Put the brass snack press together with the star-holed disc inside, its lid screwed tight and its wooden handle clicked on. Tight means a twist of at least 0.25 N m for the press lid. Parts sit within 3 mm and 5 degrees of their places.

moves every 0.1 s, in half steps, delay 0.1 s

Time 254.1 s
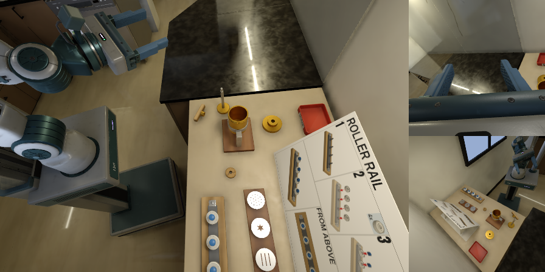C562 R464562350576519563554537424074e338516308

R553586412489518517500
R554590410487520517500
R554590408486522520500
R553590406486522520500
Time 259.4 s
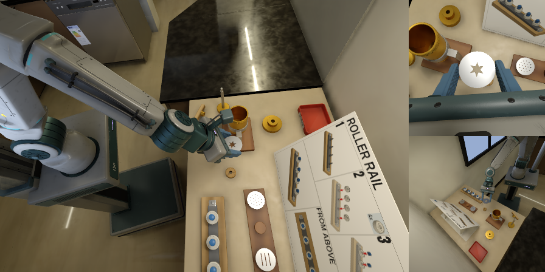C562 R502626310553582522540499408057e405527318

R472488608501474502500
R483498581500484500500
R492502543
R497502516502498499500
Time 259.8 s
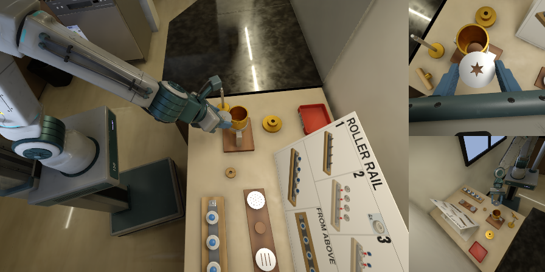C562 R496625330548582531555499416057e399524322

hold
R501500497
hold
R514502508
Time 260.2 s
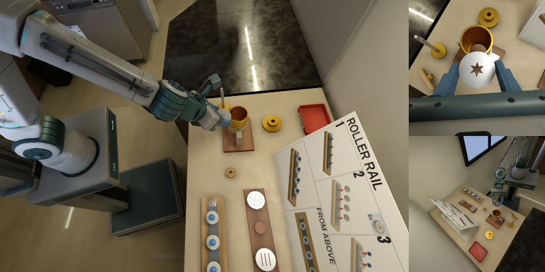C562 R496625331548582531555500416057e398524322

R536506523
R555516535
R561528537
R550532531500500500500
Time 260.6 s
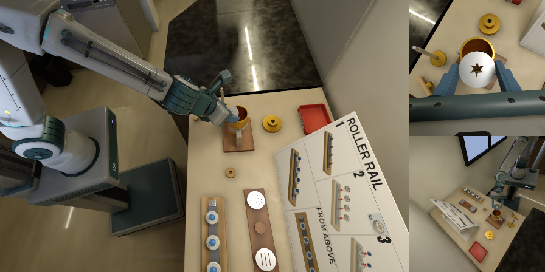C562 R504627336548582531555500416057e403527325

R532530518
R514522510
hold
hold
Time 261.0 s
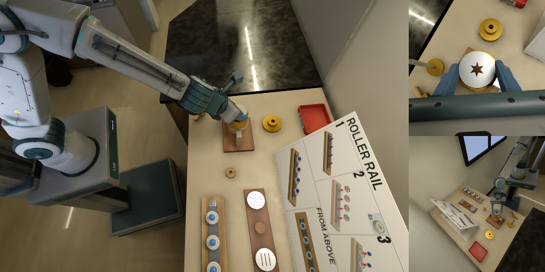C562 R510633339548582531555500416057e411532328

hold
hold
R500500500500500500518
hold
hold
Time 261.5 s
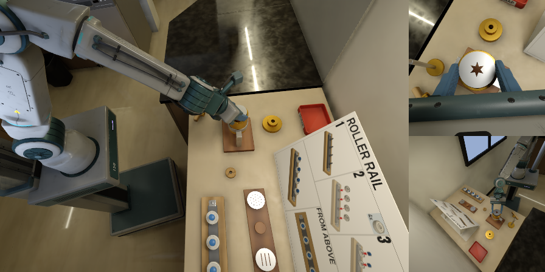C562 R510632339548582531555500416061e411532328

hold
hold
hold
hold
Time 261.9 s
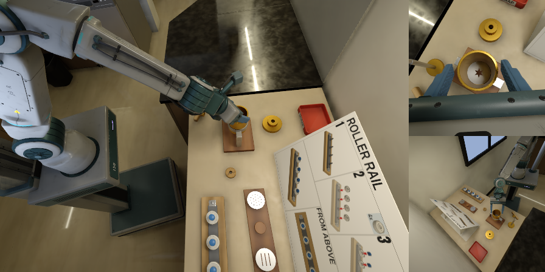C562 R510632339548582531555500416075e411532328

hold
R488478515500502500476
R475462537500506500500
R453466570500512500500
R438490597500516500500
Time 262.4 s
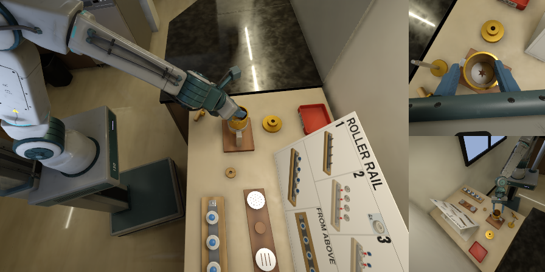C562 R508629342549582531553500415051e407530329

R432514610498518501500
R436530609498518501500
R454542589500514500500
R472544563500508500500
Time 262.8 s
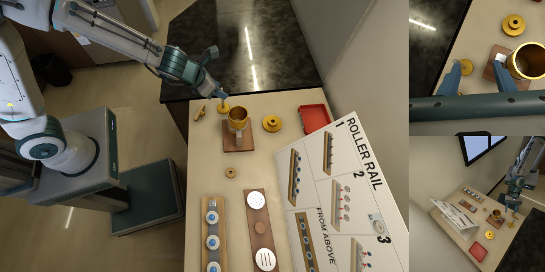C562 R495630363552582524543500410051e397527339

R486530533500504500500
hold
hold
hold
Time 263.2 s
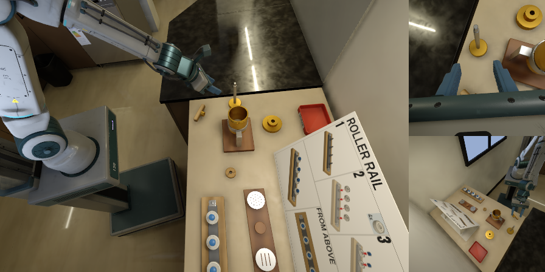C562 R491636372553582522539500408051e397528344

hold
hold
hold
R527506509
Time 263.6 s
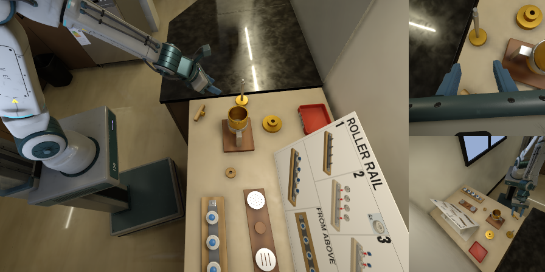C562 R491636371553582522539500408051e397528344

R552512519
R572520529
R579522531
R581526530
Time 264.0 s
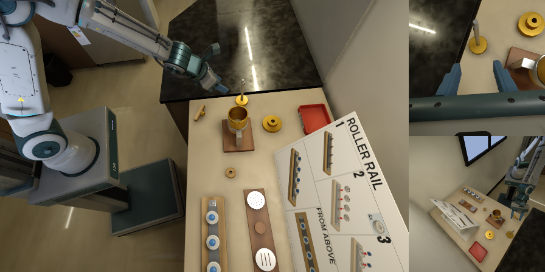C562 R499638375553582522539500408051e402534349

R579532529
R569540526
R557544522
R537542514
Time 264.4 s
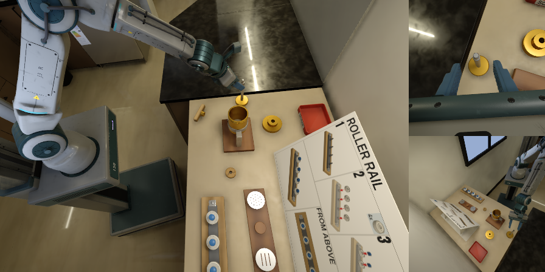C562 R515644381553582522539500408051e413546358

R520534508
R507518502
hold
hold
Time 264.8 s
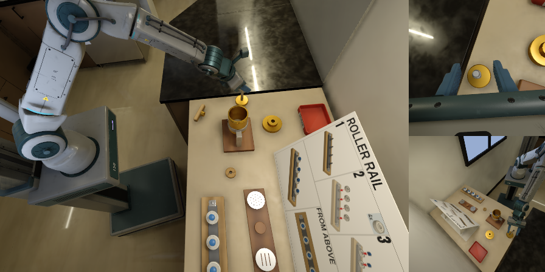C562 R520651383553582522539500408051e418553359

R498500501
hold
hold
R500500500500500500460
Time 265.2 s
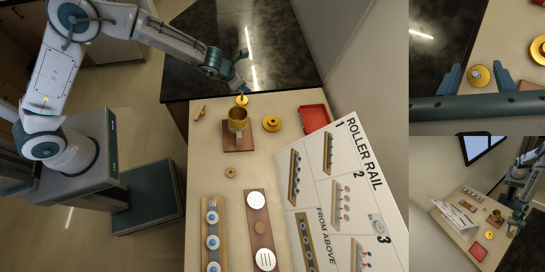C562 R520651383553582522539500408051e418553359

R500500500500500500460
R500500500500500500461
hold
R499494498
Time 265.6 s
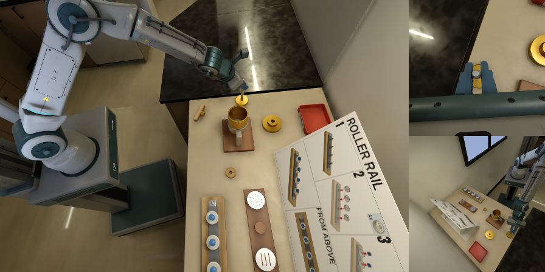C562 R520651383553582522539500408012e418553359

R499464496
R497426492500502500500
R491390482500506500500
R483374472500510500500
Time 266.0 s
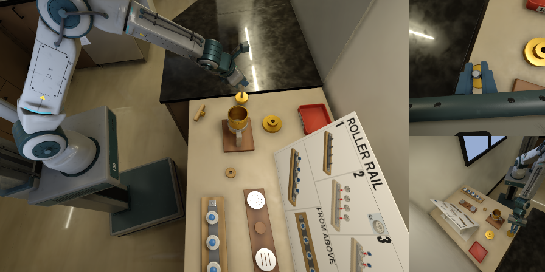C562 R520642382553582522539500408012e415550360

R473372455500512500500
R465378440499514498500
R457390424499516498500
R451402413500516500500
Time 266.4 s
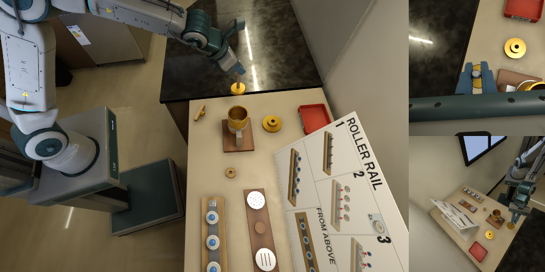C562 R514618372555582517531500405012e402538358

R445418403500516500500
R444432393500514500500
R444454388500514500500
R449472391500512500500
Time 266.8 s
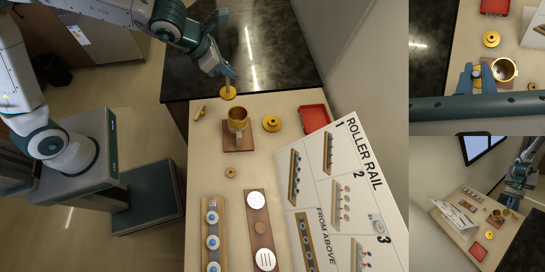C562 R503603353556582512521500402012e389527349

R469498415500508500500
R490514444
R503516473
hold
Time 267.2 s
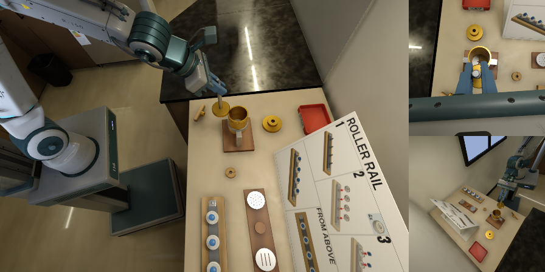C562 R498603337557582509516500401012e383522340

hold
hold
R500500500
R516502503
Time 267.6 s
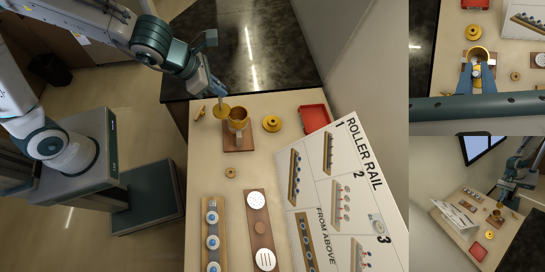C562 R498603337557582509516500401012e384522340

R545504507
R566510512
R566518512
R546526509
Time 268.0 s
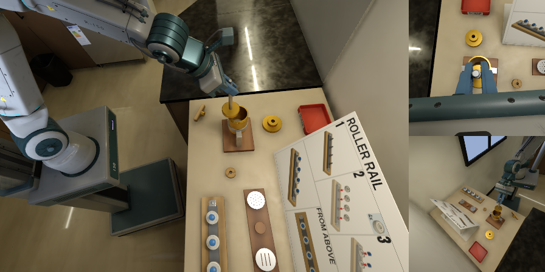C562 R508605339556582509516500401012e391525343

R522532503
R506542500
R497550499
R497566499
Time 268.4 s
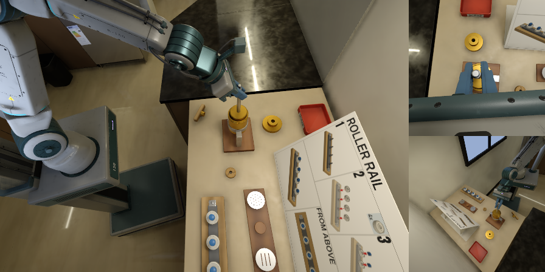C562 R512612339557582509516500401012e398530346

R500582500
R497582499
R497566499
R497540499
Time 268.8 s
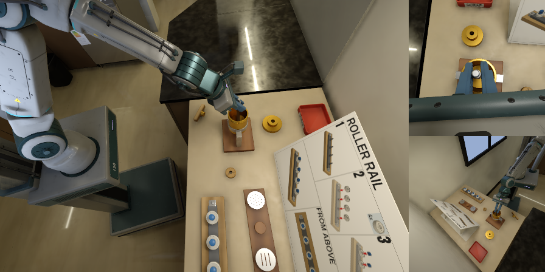C562 R512628339557582509516500401012e404533345

R498518501
hold
hold
R498502501501500502500
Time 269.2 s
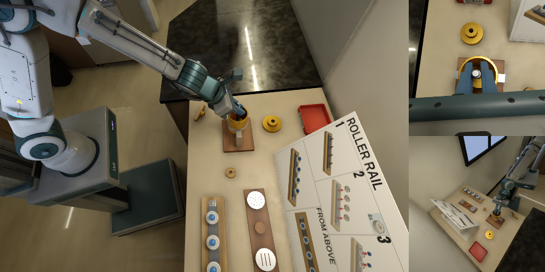C562 R512631339557581509516500401012e407534343

R500502500501500502540
R500502500501500502540
R500502500501500502540
R499500498500500500522
R499500498
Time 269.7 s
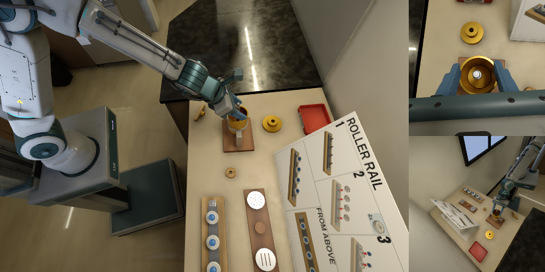C562 R512632340557582509516500401052e407534344

hold
R498496501496496501500
R491472499483476500500
R484444497464452496500
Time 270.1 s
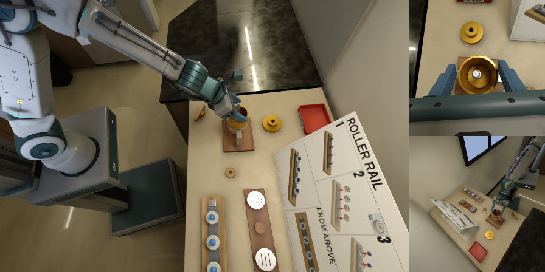C562 R512631339557582509517499401066e407534344

R477422496447430496500
R477416496437416496500
R484416497431408498500
R490420497430406500500
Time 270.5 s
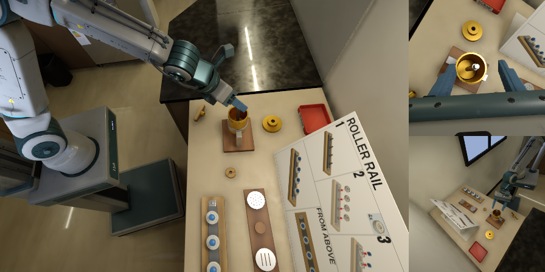C562 R508618339556583506555469423066e398528342

R498424501430406502500
R508430505432404501500
R527444509435404503500
R543462512434404505500
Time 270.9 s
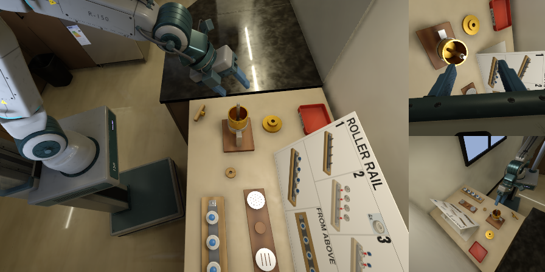C562 R507603339553585501584447494066e393525339

R555490516434404507500
R557512517434404507500
R555528512437404508500
R551536511437402508500
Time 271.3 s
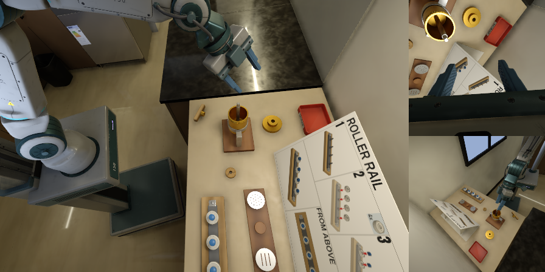C562 R517599342551586496564465568066e402529338

R547542511438402510500
R545544511438402512500
R542548510439402514500
R539550509440400516500
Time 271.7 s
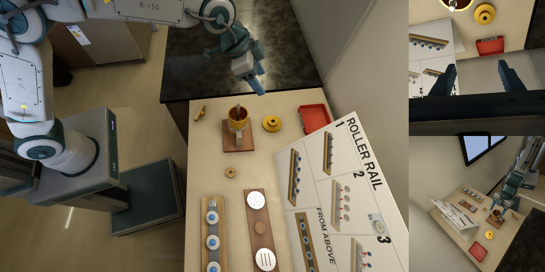C562 R526607344549587492504507600066e413536338

R535554508440400516500
R532554507440400518500
R531558508440400518500
R532560505443400519500
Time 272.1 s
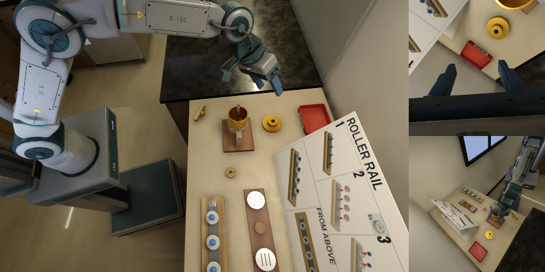C562 R534617346546588487440542568066e423545336

R530564506444400521500
R527568505444400523500
R524572506445400524500
R523578504445400524500
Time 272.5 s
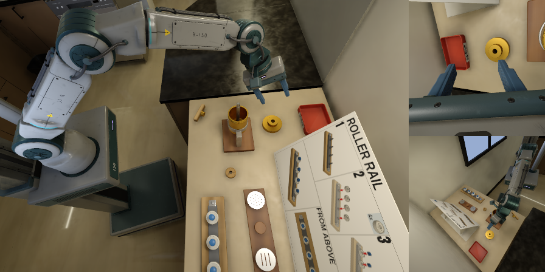C562 R540630347544588483410544494066e433556335

R520586501446402526500
R516590503449406525500
R510586503461426521500
R504572501475452513500
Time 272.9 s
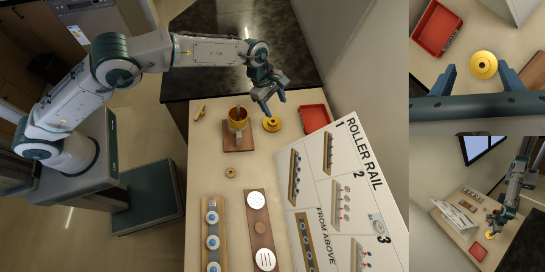C562 R544647348541589478433513427066e440569334

R502544499489478506500
hold
hold
R500498500500500500500
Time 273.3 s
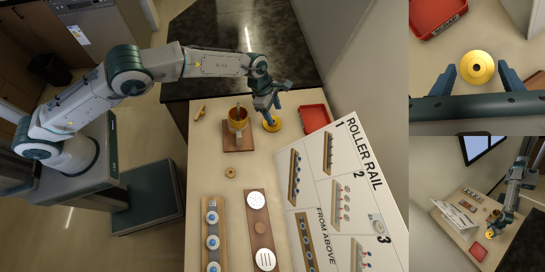C562 R545657348540588477451500413066e443575335

hold
hold
R500520500
R501540502
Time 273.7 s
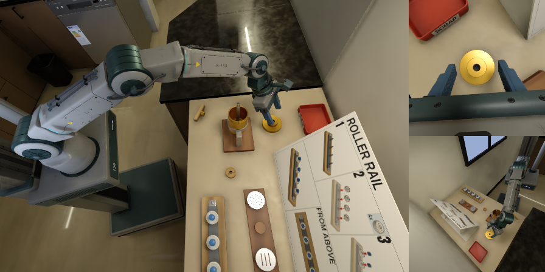C562 R545657348540589477451500413066e443575335

R501554502
R501550504499500498500
R501540502
R499532503
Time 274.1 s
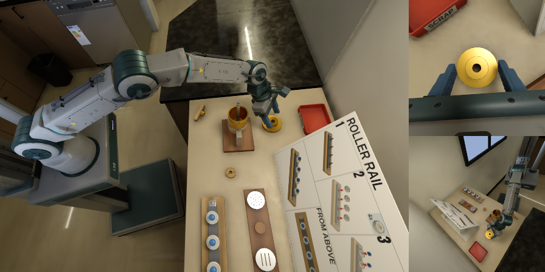C562 R545666349541588477451500413066e445580336

R500516500
hold
R500500500
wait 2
R500500500500500500460
R500500500500500500460
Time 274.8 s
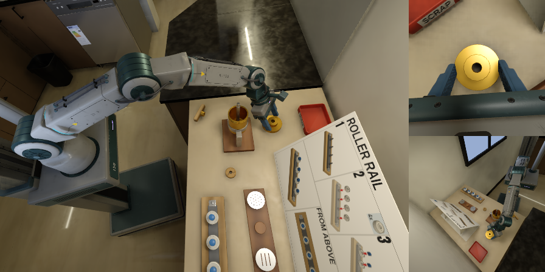C562 R545670349541588477451500413066e445582336

R500500500500500500460
R500500500500500500461
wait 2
R498480501
R498446501
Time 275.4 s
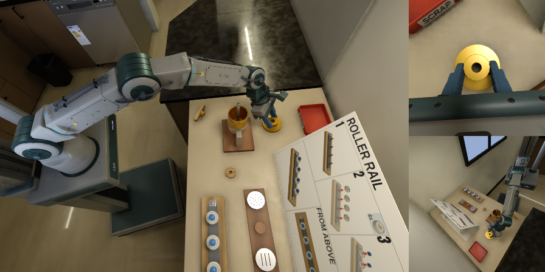C562 R545670349541588477450500413039e445582336

R494406500500504500500
R485378501500508500500
R475366503500520500500
R465362502500536500500
